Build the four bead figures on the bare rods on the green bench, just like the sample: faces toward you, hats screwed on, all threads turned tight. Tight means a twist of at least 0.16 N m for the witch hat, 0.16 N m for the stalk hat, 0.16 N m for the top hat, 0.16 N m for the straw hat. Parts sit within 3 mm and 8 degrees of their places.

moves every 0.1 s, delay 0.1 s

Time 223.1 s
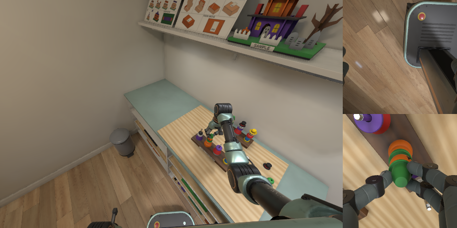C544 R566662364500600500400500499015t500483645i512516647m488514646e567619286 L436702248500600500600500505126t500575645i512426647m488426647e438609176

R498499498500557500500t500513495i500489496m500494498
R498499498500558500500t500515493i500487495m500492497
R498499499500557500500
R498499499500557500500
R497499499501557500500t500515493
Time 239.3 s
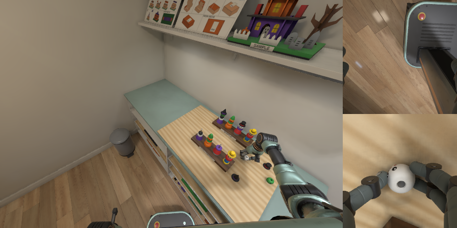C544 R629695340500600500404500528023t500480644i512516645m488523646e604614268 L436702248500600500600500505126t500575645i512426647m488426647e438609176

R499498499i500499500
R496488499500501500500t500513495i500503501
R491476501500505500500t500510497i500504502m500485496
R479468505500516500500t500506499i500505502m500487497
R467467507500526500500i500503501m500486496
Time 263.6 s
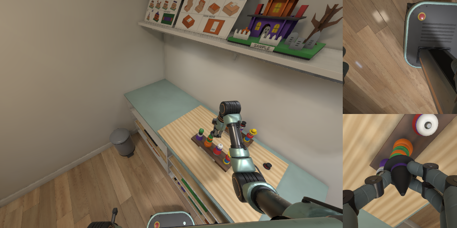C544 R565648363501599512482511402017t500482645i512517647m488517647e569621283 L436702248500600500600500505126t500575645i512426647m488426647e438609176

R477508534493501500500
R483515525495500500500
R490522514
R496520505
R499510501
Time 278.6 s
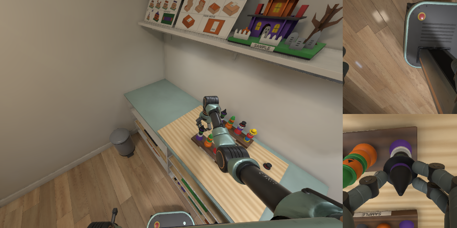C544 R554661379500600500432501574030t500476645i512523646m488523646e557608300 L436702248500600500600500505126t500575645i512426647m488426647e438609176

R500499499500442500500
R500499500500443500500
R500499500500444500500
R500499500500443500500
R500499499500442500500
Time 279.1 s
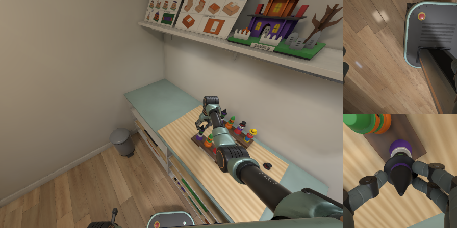C544 R554661380500600500403500477030t500476645i512523646m488523646e557608300 L436702248500600500600500505126t500575645i512426647m488426647e438609176

R500499499500443500500
R500499499500443500500
R499499500500443500500
R499498500500458500500
R500499499500480500500
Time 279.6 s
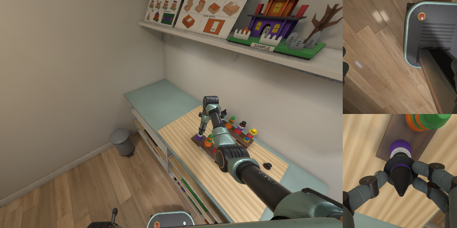C544 R554661380500600500471500404030t500476645i512523646m488523646e557608300 L436702248500600500600500505126t500575645i512426647m488426647e438609176

hold
hold
hold
Rt500504500i500495500m500496500
hold
Rt500504500i500495500m500496500
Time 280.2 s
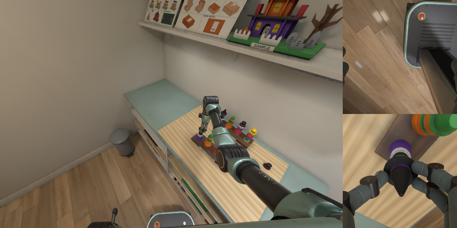C544 R554661380500600500480500402026t500478645i512521646m488521646e557608300 L436702248500600500600500505126t500575645i512426647m488426647e438609176

Rt500504500i500495500m500496500
Rt500504500m500496500
Rt500508497i500494498m500494498
Rt500517493i500488495m500488495
Rt500519491i500485494m500486494
R500499499500515500500t500517492i500487495m500488495
R500499499500538500500t500517493i500487495m500487496
R500499498500552500500
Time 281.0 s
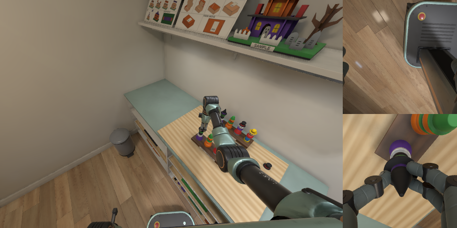C544 R554662380500600500471500404017t500483645i512516646m488517646e557608300 L436702248500600500600500505126t500575645i512426647m488426647e438609176

R500499498501557500500
R500499499501558500500
R500499499500557500500
R500499499500557500500
R500499499500557500500t500516494i500488496m500488496
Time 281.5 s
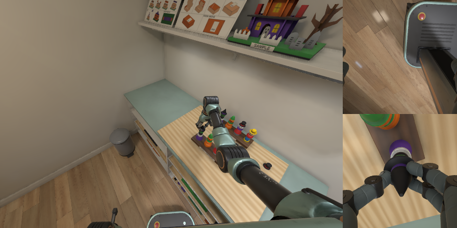C544 R554661380500600500403500475017t500482645i512516646m488517646e557608300 L436702248500600500600500505126t500575645i512426647m488426647e438609176

R500499499500556500500
R500499499500557500500t500515494m500489496
R500499499500557500500i500489496
R500499499500557500500
R500499499500558500500t500514494i500490496m500490496
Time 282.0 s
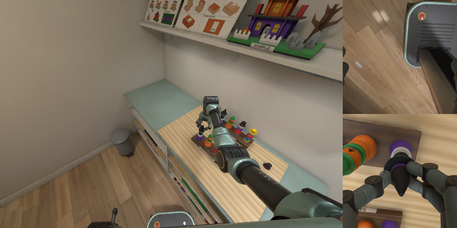C544 R554661379500600499431500572017t500482645i512516646m488517646e557608300 L436702248500600500600500505126t500575645i512426647m488426647e438609176

R500499499500557500500
R500499499500557500500m500490497
R500499499500558499500
R500499499500558499500
R500499499500556500500
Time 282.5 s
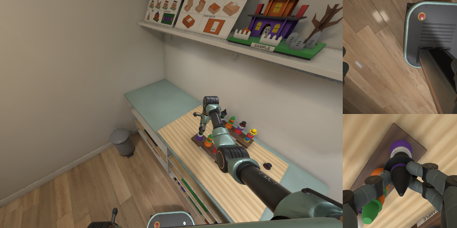C544 R553662379500600499531501595017t500482645i512516646m488517646e557608300 L436702248500600500600500505126t500575645i512426647m488426647e438609176

R500499499501557500500
R500499499500557500500
R500499499500558500500
R501499499500557500500
R501499499500558500500
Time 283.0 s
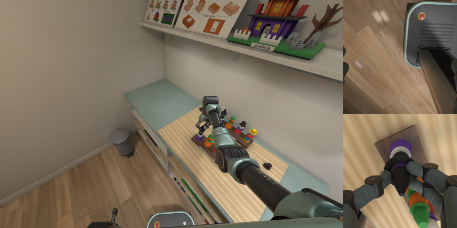C544 R553661379500600500598500520017t500483645i512516646m488517646e557608300 L436702248500600500600500505126t500575645i512426647m488426647e438609176

R501499499500557500500
R501500499500557500500
R501500499500558500500
R500499499500557500500
R500499499500549500500
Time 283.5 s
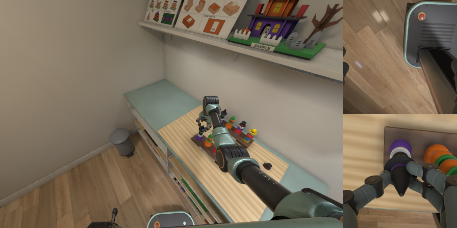C544 R553662380500600500565500424017t500482645i512516646m488517646e557608300 L436702248500600500600500505126t500575645i512426647m488426647e438609176

R500499499500526500500
R500499498500509500500
hold
hold
R500499499500498500500t500508497i500494498m500494498
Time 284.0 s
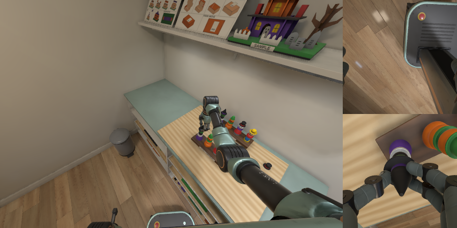C544 R554662380500600500525500403017t500482645i512516646m488517646e557608300 L436702248500600500600500505126t500575645i512426647m488426647e438609176

R500499499500497500500t500501500i500499500m500499500
R500499498501497500500t500499500i500501500m500501500
R500499499501494500500t500498500i500502500m500503500
R499499499500477500500t500497500i500504500m500504500
R499499499500459500500t500497500i500504500m500504500
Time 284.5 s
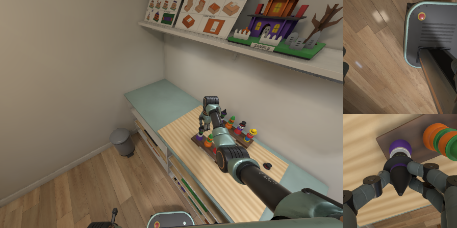C544 R554662380500600500531500405021t500480645i512517646m488518646e557608300 L436702248500600500600500505126t500575645i512426647m488426647e438609176

R499499499500450500500
R500499499500448500500i500503500m500502500
R500499499500448500500t500499500
R500499498500449500500t500499500m500501500
R500499498500448500500t500499500
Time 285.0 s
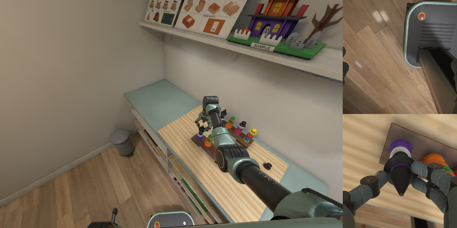C544 R553662380500600500593500462028t500477645i512522646m488522646e557608300 L436702248500600500600500505126t500575645i512426647m488426647e438609176

R500499498500447500500t500499500i500501500
R500499499500448500500
R500499499500448500500
R501499499500448500500
R501499498500452500500
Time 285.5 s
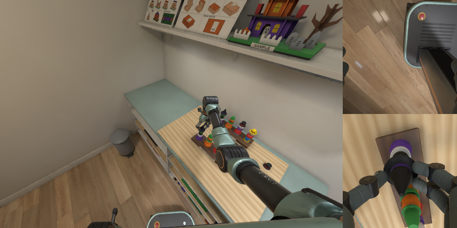C544 R553662379500600500583500556030t500476645i512523646m488523646e557608300 L436702248500600500600500505126t500575645i512426647m488426647e438609176

R501499498500470500500
hold
R500498499500498501500
hold
hold
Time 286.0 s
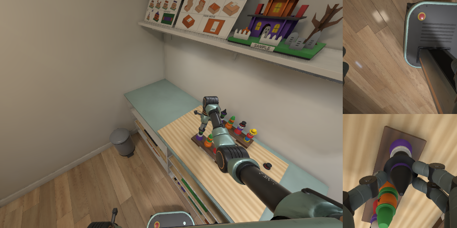C544 R553662379500600500550500587030t500476645i512523646m488523646e557608300 L436702248500600500600500505126t500575645i512426647m488426647e438609176

Rt500504500i500496500m500496500
Rt500505500m500495500
Rt500505500i500496500
Rt500505500i500496500m500495500
Rt500502500i500496500m500495500
